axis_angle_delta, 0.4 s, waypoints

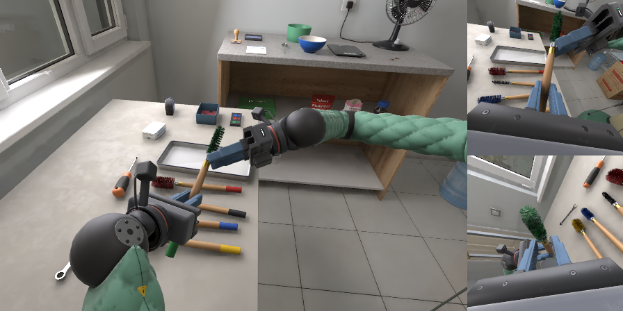R 793 -113 242, 86 43 -28, 1 -56 -83, 30. L 820 -35 199, -17 -89 -42, -98 18 0, 16. Camera 680 309 577, 14 -79 -59, -98 -20 4

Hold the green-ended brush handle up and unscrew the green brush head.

right position: 0.1 0.5 0.7; rotation: 0.16 0.82 -0.55 35.9
left position: 0.0 0.0 0.0; gripper: 0.0
